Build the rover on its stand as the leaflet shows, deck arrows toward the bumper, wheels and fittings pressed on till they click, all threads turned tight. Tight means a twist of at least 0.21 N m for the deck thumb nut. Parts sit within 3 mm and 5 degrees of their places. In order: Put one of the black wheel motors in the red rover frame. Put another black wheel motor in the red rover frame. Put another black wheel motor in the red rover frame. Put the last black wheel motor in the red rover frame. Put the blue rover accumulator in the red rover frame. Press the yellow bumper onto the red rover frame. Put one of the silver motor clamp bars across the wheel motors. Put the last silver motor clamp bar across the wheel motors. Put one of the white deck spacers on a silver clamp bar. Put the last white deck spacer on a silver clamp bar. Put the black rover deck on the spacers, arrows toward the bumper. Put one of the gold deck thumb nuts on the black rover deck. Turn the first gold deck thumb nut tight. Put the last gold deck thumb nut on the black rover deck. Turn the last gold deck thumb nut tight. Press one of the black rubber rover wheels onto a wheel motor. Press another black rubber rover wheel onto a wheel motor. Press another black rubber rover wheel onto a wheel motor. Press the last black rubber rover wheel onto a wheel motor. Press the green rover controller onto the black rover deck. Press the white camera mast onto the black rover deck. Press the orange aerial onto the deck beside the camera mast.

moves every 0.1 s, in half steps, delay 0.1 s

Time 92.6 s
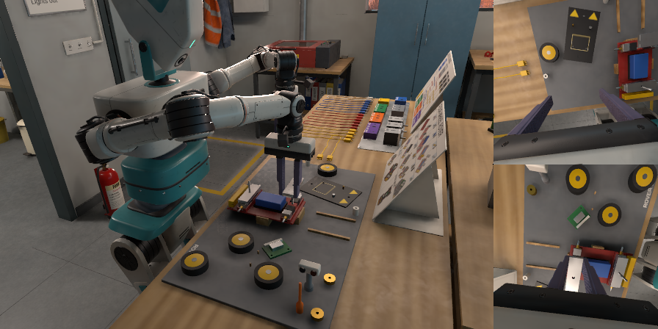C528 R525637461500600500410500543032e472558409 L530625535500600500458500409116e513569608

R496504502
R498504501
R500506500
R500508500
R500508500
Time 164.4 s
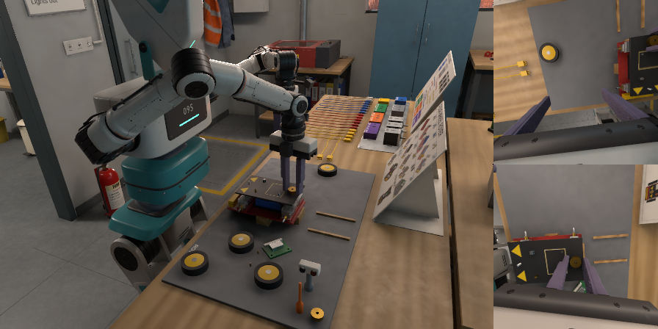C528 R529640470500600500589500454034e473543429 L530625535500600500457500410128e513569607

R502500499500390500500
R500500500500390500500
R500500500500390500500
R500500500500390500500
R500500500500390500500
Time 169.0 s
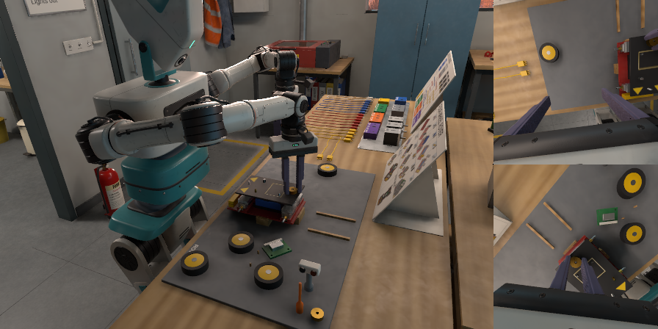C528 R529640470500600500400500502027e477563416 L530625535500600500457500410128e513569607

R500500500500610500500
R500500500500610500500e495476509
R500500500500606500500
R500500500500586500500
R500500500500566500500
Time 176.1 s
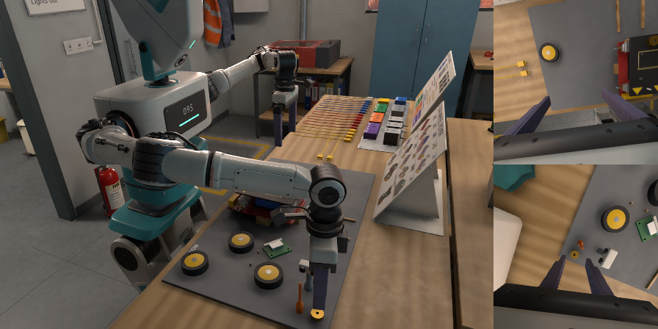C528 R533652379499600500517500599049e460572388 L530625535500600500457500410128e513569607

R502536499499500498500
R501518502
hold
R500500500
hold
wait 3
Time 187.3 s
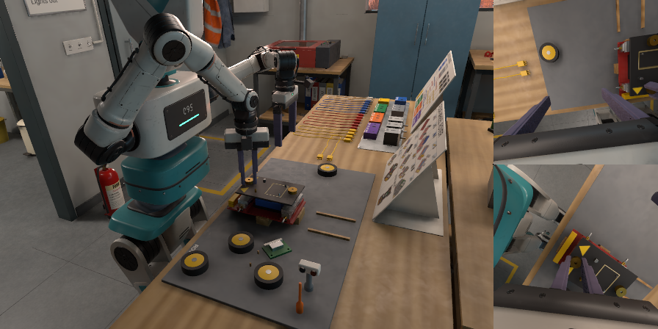C528 R496640486500600501600500500025e459525441 L530625535500600500457500410128e513569607

R502502499498498501510
R502502499498498501509
hold
hold
R498500501500474500500
R498498501500430500500
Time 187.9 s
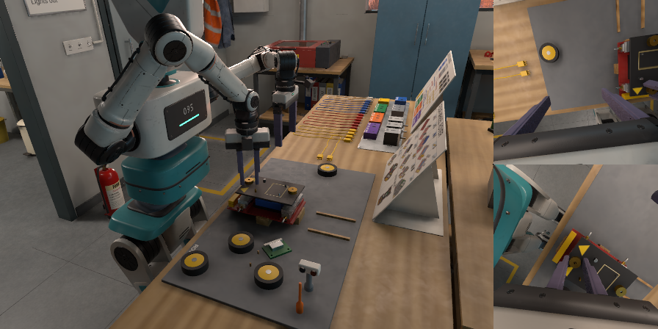C528 R497640486500600500600500503034e460525440 L530625535500600500457500410128e513569607

R500500500500400500500
R502500499500392500500
R500500500500390500500
R498500501502390499500
R498500501502392499500
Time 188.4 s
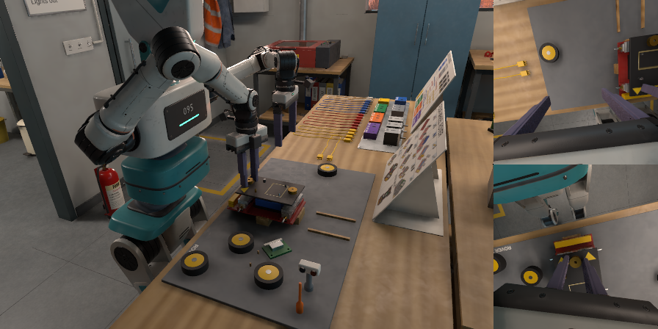C528 R497640486500600500556500583034e466534429 L530625535500600500457500410128e513569607

R500500500500392500500
R500500500500390500500
R502500499500390500500
R500500500500392500500
R500500500500392500500e512530483
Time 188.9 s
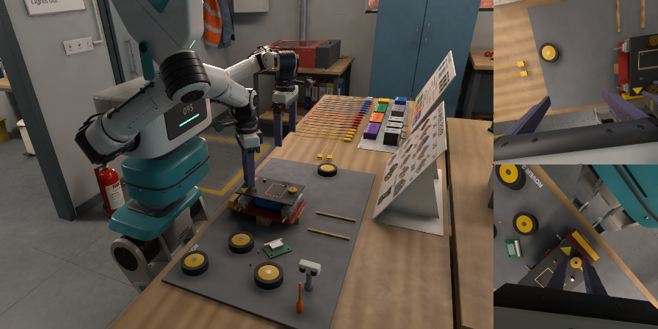C528 R497640485500600500457500590034e471544421 L530625535500600500457500410128e513569607

R500502500500390500500
R500500500500390500500
R500500500500390500500
R500500500500390500500e508526489
R500500500500390500500
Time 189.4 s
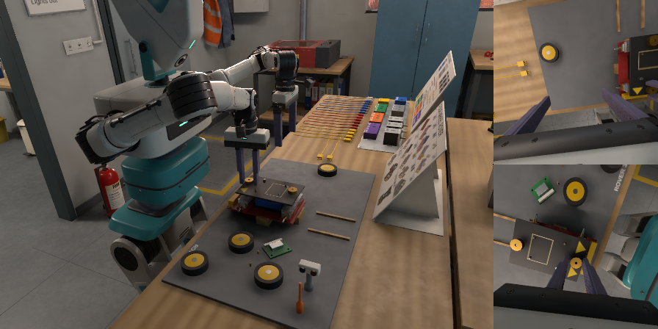C528 R497640486500600500400500509034e473552417 L530625535500600500457500410128e513569607

R500500500500392500500
R500502500500392500500
R498502501500390500500e506524495
R500500500498390501500
R500498500498390501500
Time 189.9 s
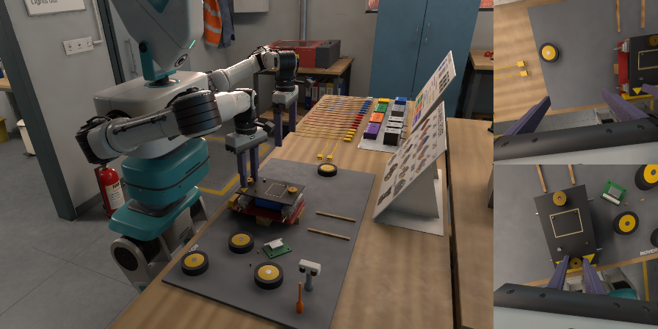C528 R496640485500600500442500419034e475559415 L530625535500600500457500410128e513569607

R500500500500390500500e505520496
R500500500500390500500
R500502500500390500500
R501500502500392500500
R500500500500416500500
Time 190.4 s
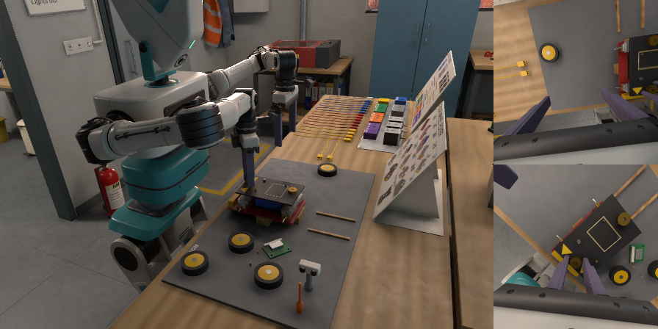C528 R497640486500600500541500409034e477565413 L530625535500600500457500410128e513569607

R500500500500458500500
hold
hold
R500500500500502500482
hold
hold
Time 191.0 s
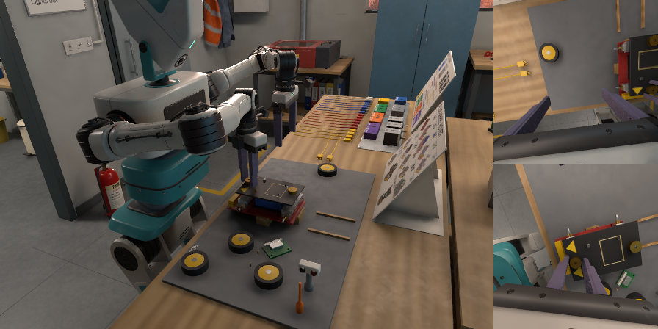C528 R497640486500600500565500424034e477566413 L530625535500600500457500410128e513569607

hold
hold
hold
R500500500500524500500e498490501
R500500500500568500500
R500500500500600500500
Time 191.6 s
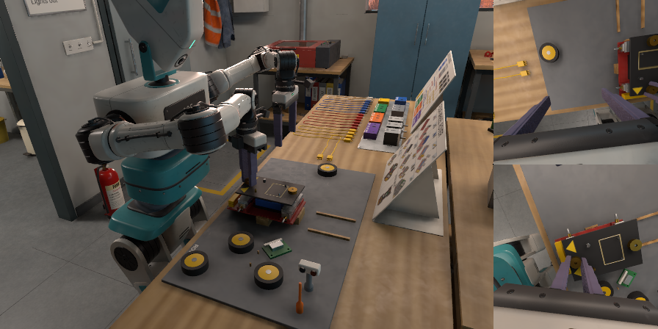C528 R497640486500600500553500415025e476564414 L530625535500600500457500410128e513569607

R500500500500610500500e496478506
R500500500500610500500
R500500500500610500500
R500500500500610500500e495476507
R500500500500610500500
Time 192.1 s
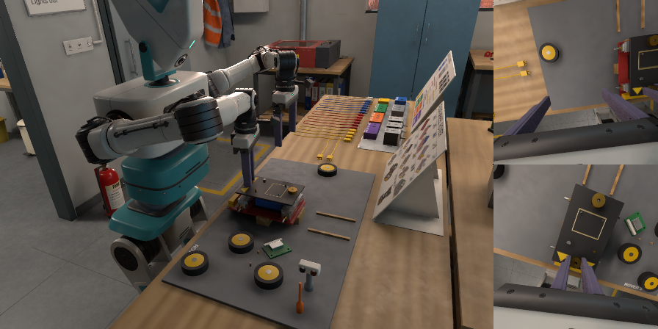C528 R497640486500600500454500411025e475559415 L530625535500600500457500410128e513569607

R500500500500610500500
R500500500500610500500
R500500500500610500500e493470512
R501500502500610500500
R501500502500610500500
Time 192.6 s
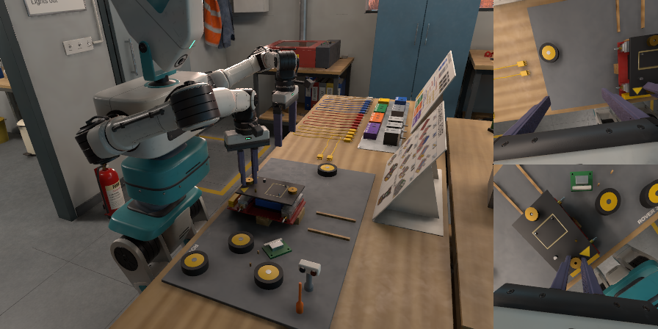C528 R496640485500600500400500495025e473551417 L530625535500600500457500410128e513569607

R501500502500610500500
R501500502500610500500e490468516
R503500501500610500500
R503500501500610500500
R503500501500610500500e486466522
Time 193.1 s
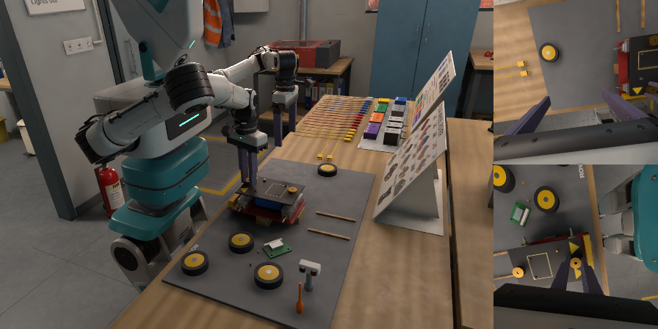C528 R496640485500600500445500584025e471544421 L530625535500600500457500410128e513569607

R503500501500610500500
R502500499500610500500
R502500499500610500500
R502498499500610500500
R502498499500610500500
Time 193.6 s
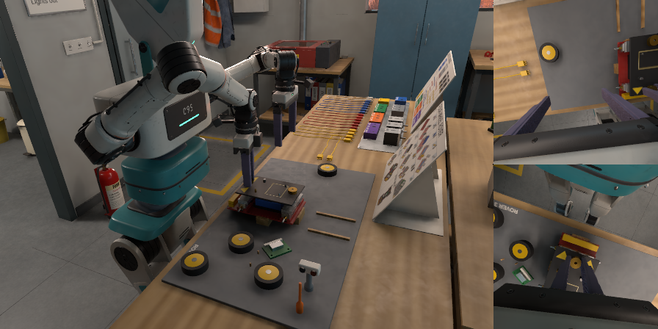C528 R496640486500600500545500590025e466534428 L530625535500600500457500410128e513569607

R502498499500610500500e477462544
R502498499498610501500
R502498499497610499500
R502498499497610499500
R502498499498610501500
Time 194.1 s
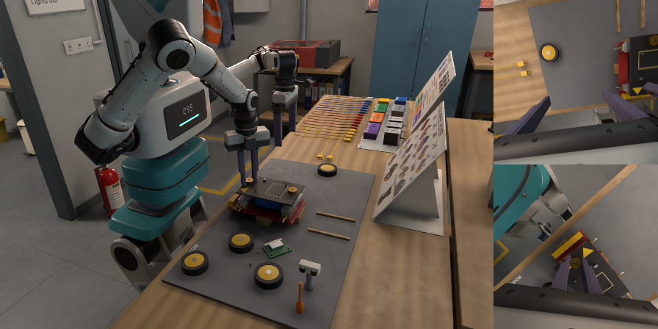C528 R496640486500600501600500507025e460525440 L530625535500600500457500410128e513569607

R502498499498584501500
R502498499498540501500
hold
hold
R502498499500498500510
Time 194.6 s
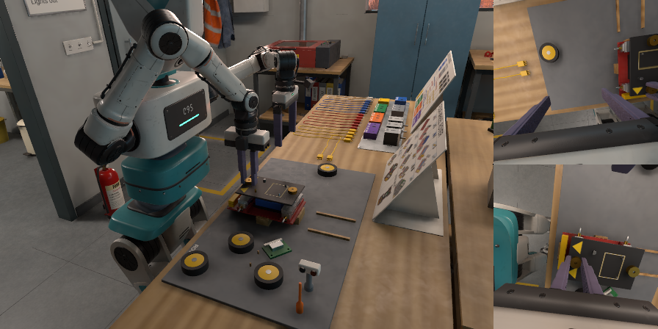C528 R496640486500600500591500458025e457523446 L530625535500600500457500410128e513569607

R502498499500498500509
hold
hold
R497500499498492501500
R498500501498454501500
R498500501500414500500
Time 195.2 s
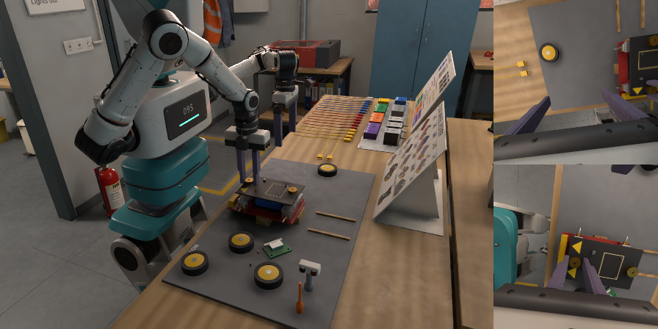C528 R497640485500600500594500465034e458523444 L530625535500600500457500410128e513569607

R499502498500396500500
R499502498500392500500
R500500500500392500500
R501500502500392500500
R500500500500392500500
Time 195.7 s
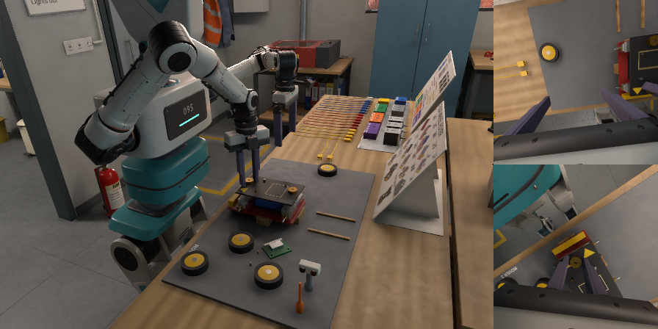C528 R497640485500600500581500559034e464531432 L530625535500600500457500410128e513569607

R500500500500392500500
R500500500500392500500
R500500500500392500500
R500500500501392502500
R500500500501394502500
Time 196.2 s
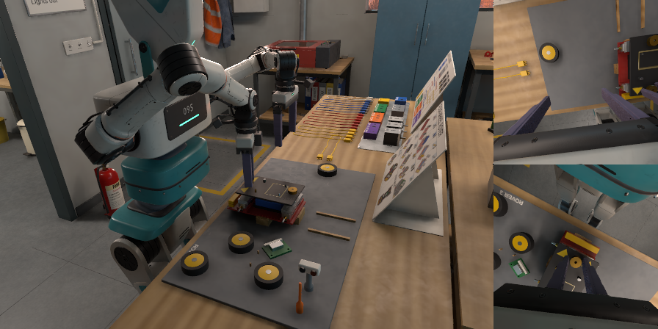C528 R497640486500600500491500600034e470541423 L530625535500600500457500410128e513569607

R500500500500394500500
R498500501500392500500
R498502501500392500500
R500502500500392500500e509528487
R499500498500392500500
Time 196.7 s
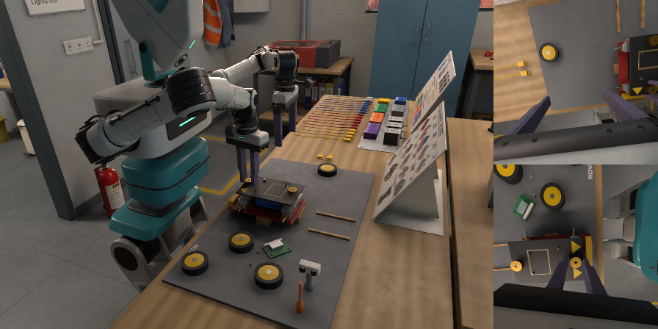C528 R497640486500600500411500545034e473550418 L530625535500600500457500410128e513569607

R500498500500392500500
R500500500500392500500e506524490
R500502500501392502500
R500500500500392500500
R500500500500392500500
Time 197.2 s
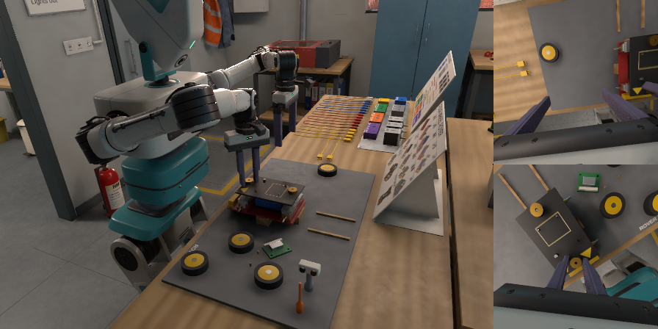C528 R497640486500600500415500447034e475558415 L530625535500600500457500410128e513569607

R500500500500392500500e505518496
R500500500500392500500
R500500500500392500500
R500500500500392500500
R502500499500392500500
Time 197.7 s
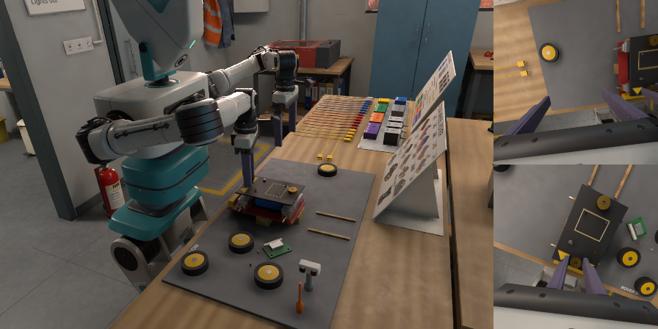C528 R496640486500600500502500400034e476564414 L530625535500600500457500410128e513569607

R500500500500400500500e503510501
R500500500500438500500
R498500501500478500500
hold
R500500500500500500482
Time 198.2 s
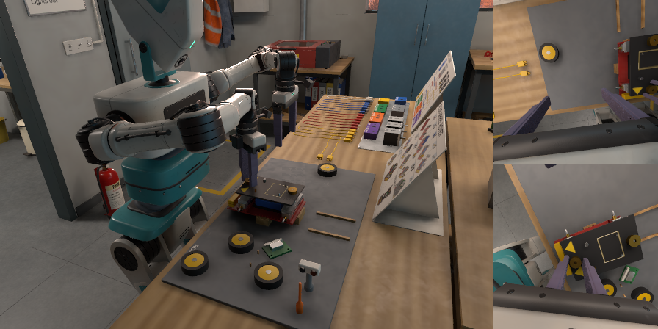C528 R496640486500600500557500418034e476565413 L530625535500600500457500410128e513569607

hold
hold
hold
hold
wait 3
R500500500500508500500
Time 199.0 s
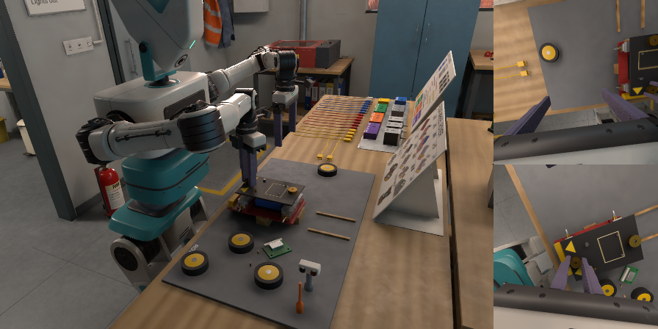C528 R496640486500600500557501418026e476565413 L530625535500600500457500410128e513569607

R500500500500546500500
R500500500498588501500
R500500500498606501500
R500500500499610498500
R500500500499610498500
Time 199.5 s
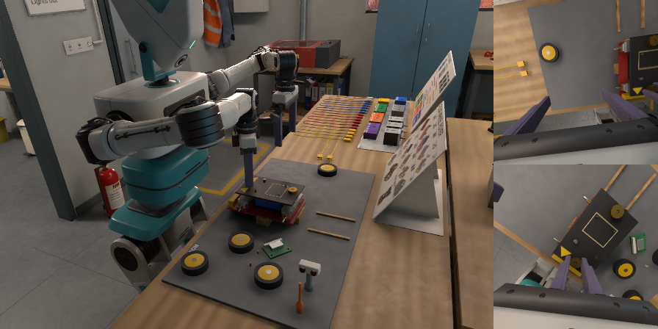C528 R497640486500600500485500401026e476562414 L530625535500600500457500410128e513569607

R500500500498610501500e495474509
R500500500498610501500
R500500500500610500500
R500500500500610500500
R500500500500610500500e493470514
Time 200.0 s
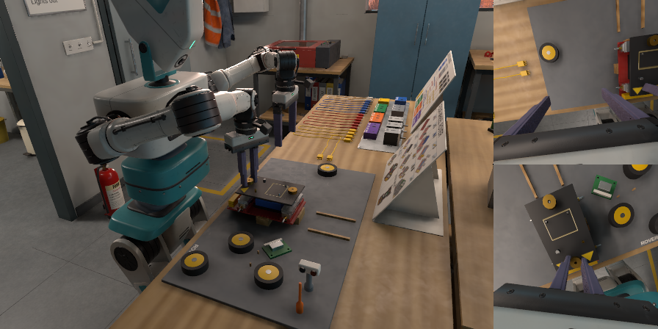C528 R496640485500600500407500463026e474556415 L530625535500600500457500410128e513569607

R500500500500610500500
R500500500498610501500
R500500500498610501500
R501500502500610500500
R501500502500610500500e488466517
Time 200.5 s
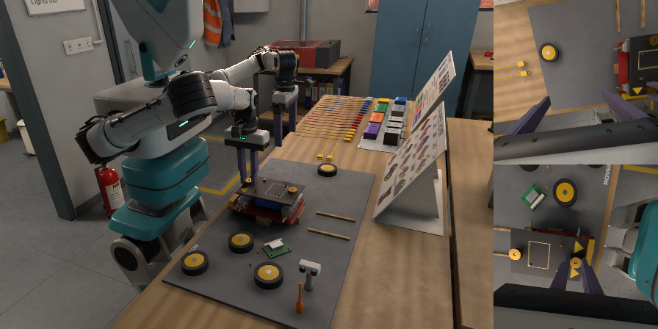C528 R496640485500600500421500562026e472548419 L530625535500600500457500410128e513569607

R503500501500610500500
R502500499500610500500
R502500499500610500500
R502500499500610500500
R502500499499610498500
